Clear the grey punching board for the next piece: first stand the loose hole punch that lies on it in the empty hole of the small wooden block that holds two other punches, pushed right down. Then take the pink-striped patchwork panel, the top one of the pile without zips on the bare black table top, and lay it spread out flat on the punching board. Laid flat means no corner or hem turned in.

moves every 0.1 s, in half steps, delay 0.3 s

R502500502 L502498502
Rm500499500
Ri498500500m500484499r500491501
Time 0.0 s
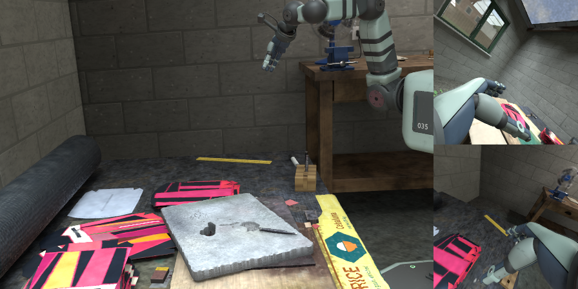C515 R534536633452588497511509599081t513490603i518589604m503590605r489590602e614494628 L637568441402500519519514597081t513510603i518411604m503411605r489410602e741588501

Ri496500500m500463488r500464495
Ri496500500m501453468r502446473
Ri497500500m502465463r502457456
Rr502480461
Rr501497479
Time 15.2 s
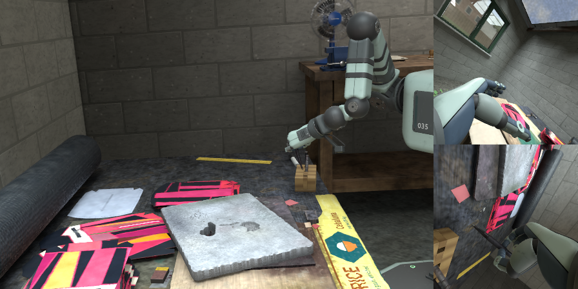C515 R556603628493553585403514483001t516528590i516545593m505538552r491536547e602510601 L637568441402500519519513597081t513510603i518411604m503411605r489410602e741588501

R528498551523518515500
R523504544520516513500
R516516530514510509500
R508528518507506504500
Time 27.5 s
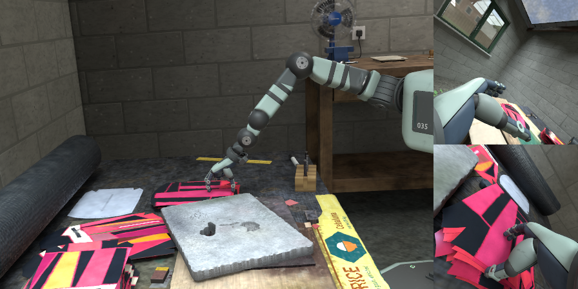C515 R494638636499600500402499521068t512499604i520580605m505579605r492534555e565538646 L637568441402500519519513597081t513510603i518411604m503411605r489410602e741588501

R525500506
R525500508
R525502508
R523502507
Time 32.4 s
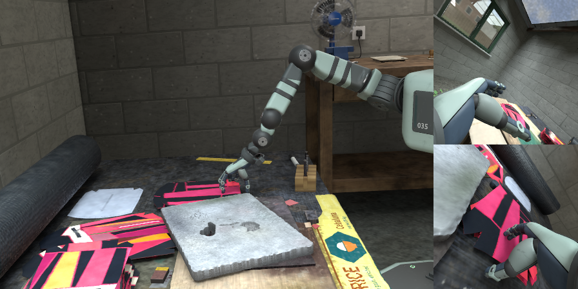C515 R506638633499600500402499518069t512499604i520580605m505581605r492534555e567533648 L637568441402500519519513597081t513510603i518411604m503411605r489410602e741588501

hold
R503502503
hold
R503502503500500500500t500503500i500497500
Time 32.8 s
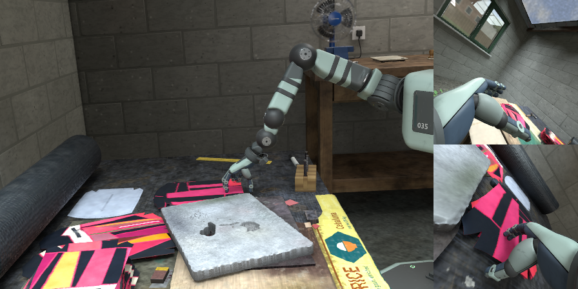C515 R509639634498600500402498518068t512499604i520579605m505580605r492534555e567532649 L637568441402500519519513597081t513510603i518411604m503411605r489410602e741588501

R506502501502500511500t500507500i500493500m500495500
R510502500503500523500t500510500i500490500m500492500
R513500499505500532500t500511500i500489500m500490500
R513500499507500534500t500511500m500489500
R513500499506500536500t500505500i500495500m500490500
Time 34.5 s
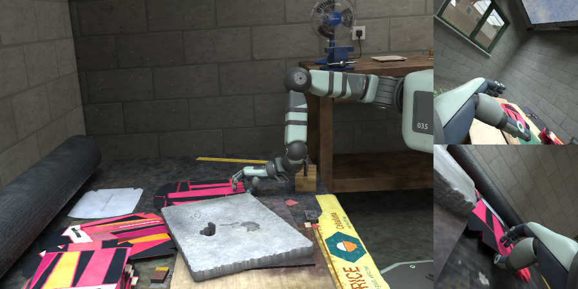C515 R510640635446584510418445515020t513525603i520558604m505558603r492534553e561549638 L637568441402500519519513597081t513510603i518411604m503411605r489410602e741588501

hold
Rt500498500
Rt500498500
hold
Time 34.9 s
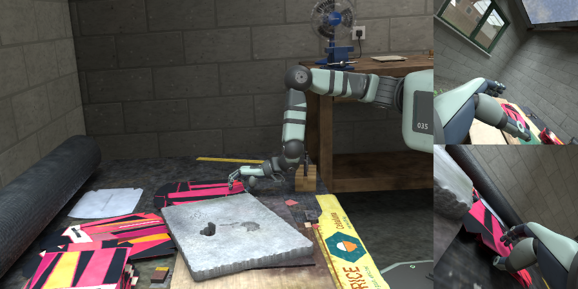C515 R508639635446584510418445515031t513518604i520562605m505562605r492534555e561548637 L637568441402500519519513597081t513510603i518411604m503411605r489410602e741588501

Rt500498500
Rt500497501
R499502504
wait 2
R500502502
Rt499497500
R502502502t499503500i500497500m500497500
R503500503t500505500i500495500m500495500
R503496503t500505500
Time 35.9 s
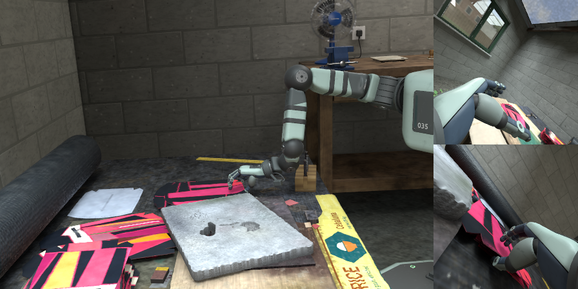C515 R507639635446584510418445515032t513517605i520562605m505562605r492534555e561548637 L637568441402500519519513597081t513510603i518411604m503411605r489410602e741588501

R504494501t500505500i500495500m500495500
R506494501t500505500i500495500m500495500
R506494501t500505500i500495500m500495500
R504494501t500505500i500495500m500495500
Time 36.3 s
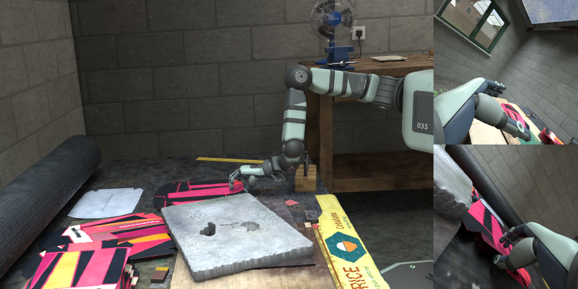C515 R508639635446584510418445515023t513522605i520557605m505557605r492534555e562548638 L637568441402500519519513597081t513510603i518411604m503411605r489410602e741588501

R504494499t500505500i500495500m500495500
Rt500505500i500495500m500495500
R504500501500500502500t500505500i500495500m500495500
R506504501t500505500i500494500m500495500
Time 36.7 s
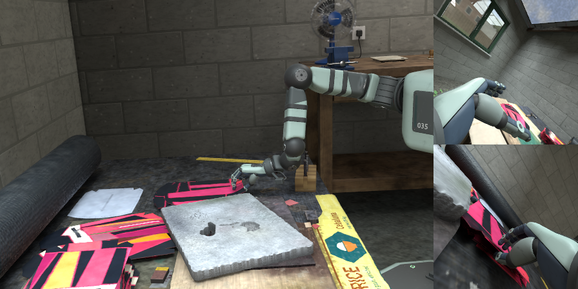C515 R509638635446584510418445515011t513527605i520551605m505551605r492534555e562547638 L637568441402500519519513597081t513510603i518411604m503411605r489410602e741588501

Rt500506500i500494500m500495500
R504502501t500506500i500494499m500494500
Rt500508499i500493498m500493499
R502498500t500507498i499495498m500496498
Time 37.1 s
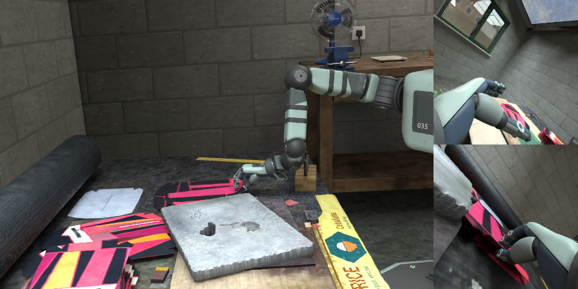C515 R510638635446583510418445515002t513532605i520546606m505546606r492534555e561548639 L637568441402500519519513597081t513510603i518411604m503411605r489410602e741588501

Rt500513496i498493498m499494497
Rt501519494i496491497m498492495r500500498
Rt501523492i496490496m498490494
R498488502r500500498
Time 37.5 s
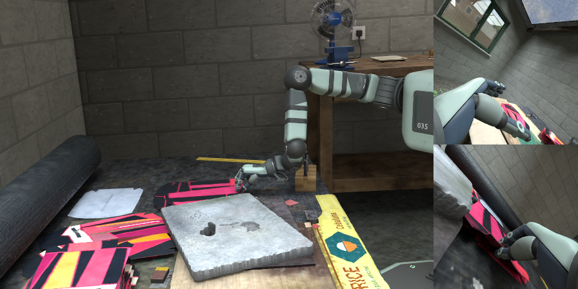C515 R510638635445583510418445515000t513531606i521543606m506544607r492534555e561548639 L637568441402500519519513597081t513510603i518411604m503411605r489410602e741588501

R496472501r500500498
R494462501m501490495r500500498
R491460502r500500498
R494468501r500500498
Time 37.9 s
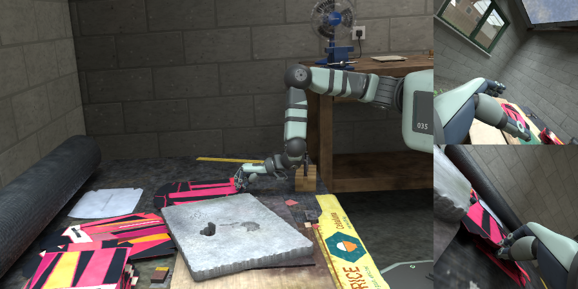C515 R509636635445583510418445515000t511531606i520542605m504544606r492534553e562547639 L637568441402500519519513597081t513510603i518411604m503411605r489410602e741588501

R498484502r500500498
Rr500500498
Rr500501498
Rr500501498
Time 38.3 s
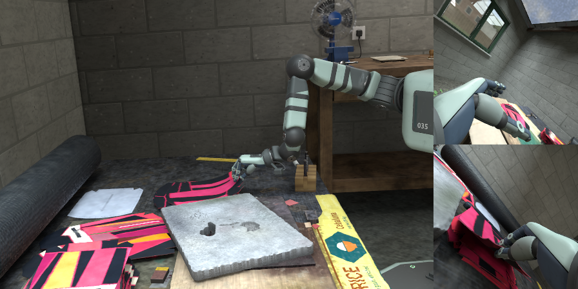C515 R508629635445583510418445515000t512531606i520542605m507544606r492534550e564540640 L637568441402500519519513597081t513510603i518411604m503411605r489410602e741588501

R496488501502500502500
R488468499502500509500r500501499
R478442497502500517500r500501499
R468420497503500523500
R460406495505500526500
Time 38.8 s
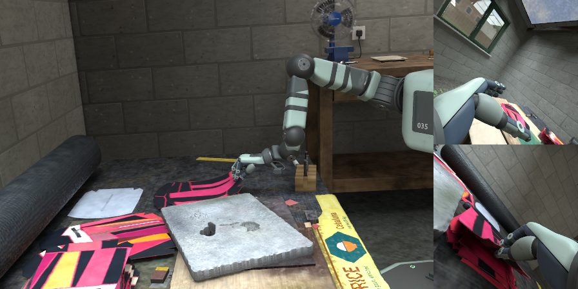C515 R507628635445583510418444515000t512531606i520542605m507544606r492535548e564539640 L637568441402500519519513597081t513510603i518411604m503411605r489410602e741588501

R459404491505498526500
R461406481503496523500
R461408471502492519500
R461408465501488513500
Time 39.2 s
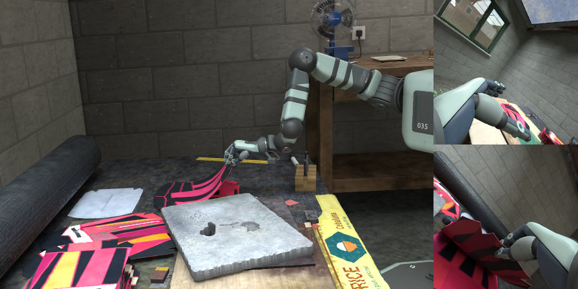C515 R500612634433573512428432513000t512531606i520542605m507544606r491536547e566533641 L637568441402500519519513597081t513510603i518411604m503411605r489410602e741588501

R462410457502486511500
R464414451502486509500
R464418447501484506500
R466428441499484506500
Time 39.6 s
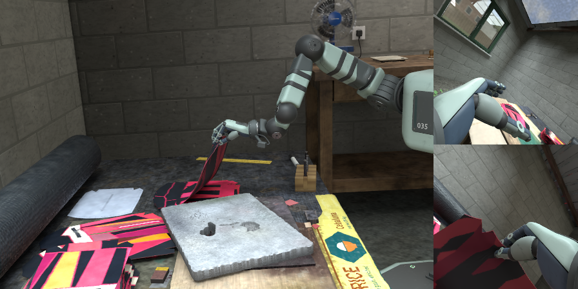C515 R491592628423563509437423508000t512531606i520542605m507544606r491536547e572523637 L637568441402500519519513597081t513510603i518411604m503411605r489410602e741588501

R467442434499486506500
R468460419499488504500
R471478410500488500500
R472486402500488500500
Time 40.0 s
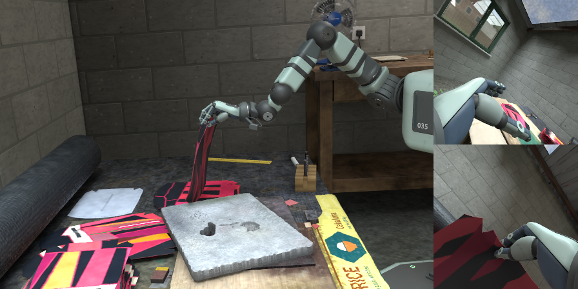C515 R483574615419559501441419501000t512531606i520542605m507544606r491536547e580514631 L637568441402500519519513597081t513510603i518411604m503411605r489410602e741588501

R475490400500488500500
R475492400500488500500
R477492401500488502500
R481496402500488500500
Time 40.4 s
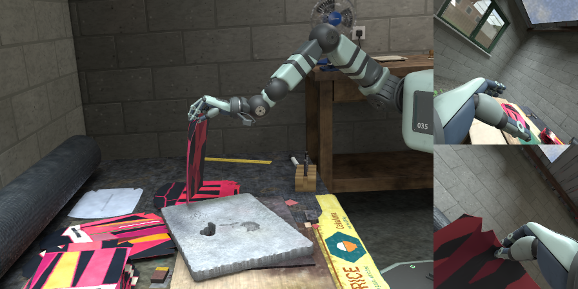C515 R476568596419558494443418495000t512531606i520542605m507544606r491536547e579517622 L637568441402500519519513597081t513510603i518411604m503411605r489410602e741588501

R489500408498490498500
R506508415499494496500
R524518426501496494500
R540526439502498492500
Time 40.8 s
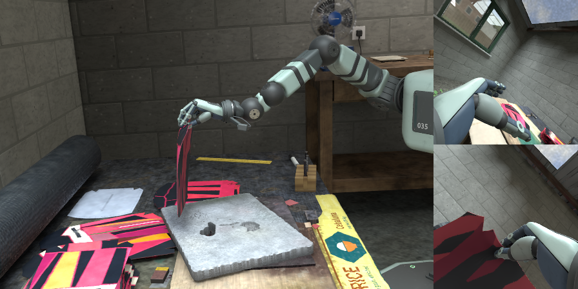C515 R471567573419558487443418490000t512531606i520542605m507544606r491536547e577526612 L637568441402500519519513597081t513510603i518411604m503411605r489410602e741588501

R551534456502500490500
R558540476502500490500
R567544492501500488500
R568548507501500488500
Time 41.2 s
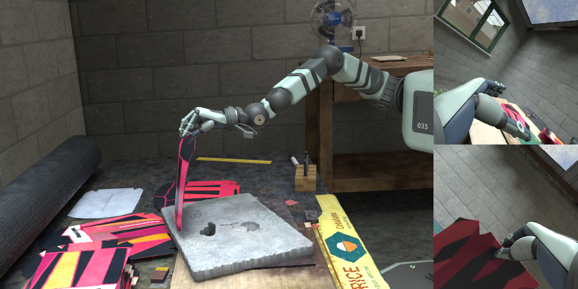C515 R475571556423562485440421488000t512531606i520542605m507544606r491536547e579531604 L637568441402500519519513597081t513510603i518411604m503411605r489410602e741588501

R567550513503500488500
R564558514503500488500
R563562514503500488500
R559564513503500488500
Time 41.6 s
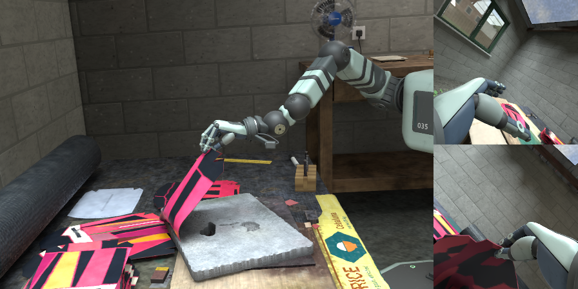C515 R489581553428568485433427487000t512531606i520542605m507544606r491536547e582528602 L637568441402500519519513597081t513510603i518411604m503411605r489410602e741588501

R557566512502500490500
R555566512502500490500
R553564512502502490500
R549562511502502492500
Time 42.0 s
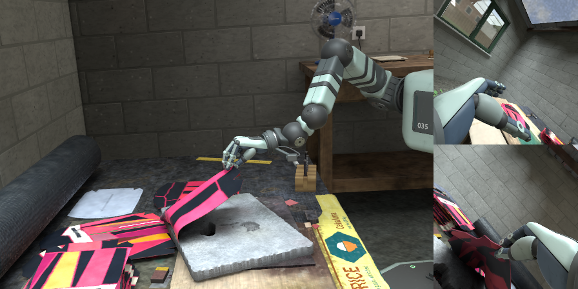C515 R503594555434574487427433485000t512531606i520542605m507543606r491536547e584527601 L637568441402500519519513597081t513510603i518411604m503411605r489410602e741588501

R545560510501500494500
R543558509501500494500
R541554509501500494500
R537550508
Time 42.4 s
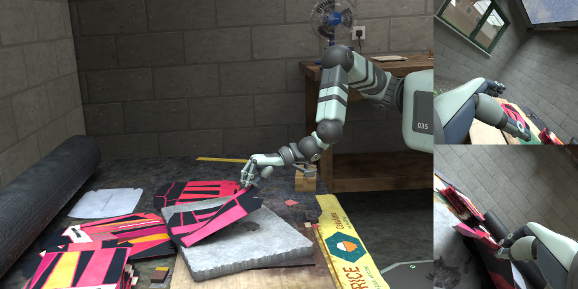C515 R514609557439579488423438484000t512531606i520542605m507543606r491536547e583532597 L637568441402500519519513597081t513510603i518411604m503411605r489410602e741588501

R531546507501500496500
R527538506
R521526507
R513516505
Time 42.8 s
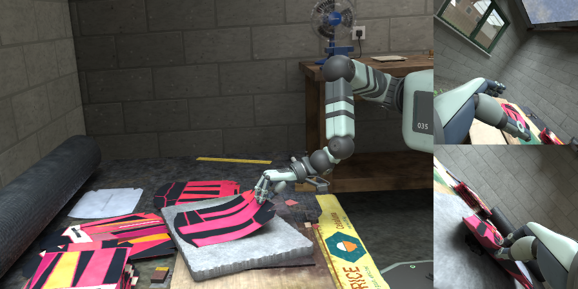C515 R523621559442581489421441484000t512531606i520541605m507543606r491536547e583539593 L637568441402500519519513597081t513510603i518411604m503411605r489410602e741588501

hold
hold
hold
hold
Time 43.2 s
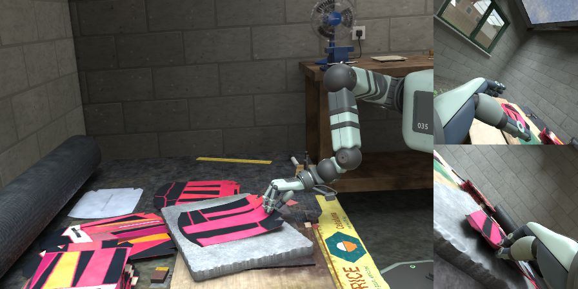C515 R528628559443582489420442483000t512531606i520542605m507543606r491536547e583544590 L637568441402500519519513597081t513510603i518411604m503411605r489410602e741588501

hold
hold
R500498502
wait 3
Rt502520493i498493497m498493495r500500501
R502498502t501509497i500503501m499500498r500499504
Rt501497498i500511501m499509499r500498506
Rt501492498i501514500m499511499r500500506
R500498502t501489499i500513499m499511500r500499505
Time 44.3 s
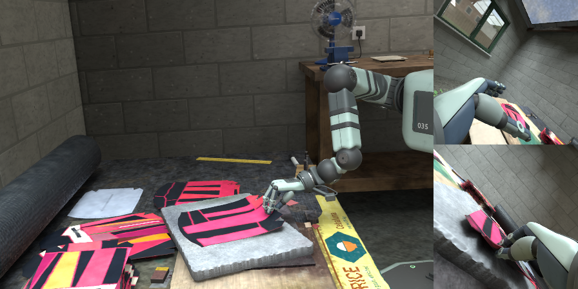C515 R528628559443582489420442483000t512531606i520542605m506544606r491536547e583544590 L637568441402500519519513597081t513510603i518411604m503411605r489410602e741588501

Rt500493500i500507499m500506500
Ri500502500m500502500
hold
Ri500499500
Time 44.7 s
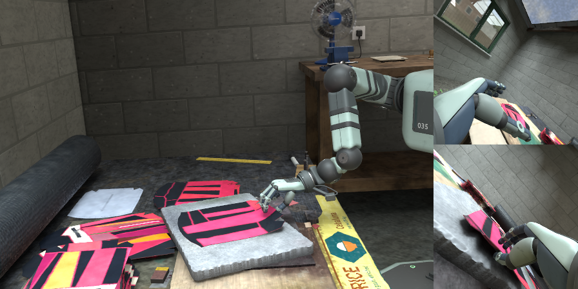C515 R528627559443582489420442483019t513524604i520555605m505555605r492535555e584544590 L637568441402500519519513597081t513510603i518411604m503411605r489410602e741588501

R502498502
R502496502
hold
R505496503
R513498505
R523494507498500500500
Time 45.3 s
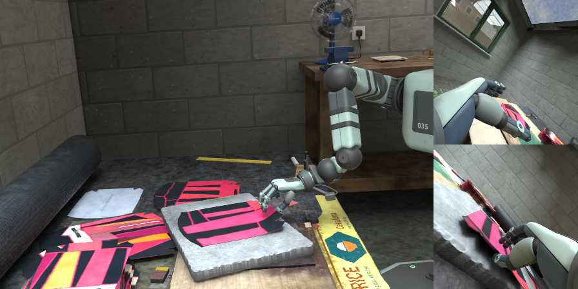C515 R528627559443582489420442483021t513523605i520556605m505556605r492534555e584544590 L637568441402500519519513597081t513510603i518411604m503411605r489410602e741588501

R531490509498498500500
R532472515500496500500
R526450522500492500500
R519434527500488500500
